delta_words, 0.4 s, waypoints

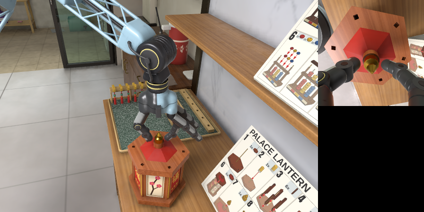R 15 502 565, 5 100 0, 100 -5 3, 37, tips 0 -31 176, 30 124 157, 0 29 177, -30 124 157. Base. Camera 1533, 2 57 82, 100 -3 0

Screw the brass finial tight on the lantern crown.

R right 1 tipaway 0 close 2t500502500i500499501m500499500r500500500 B500500500
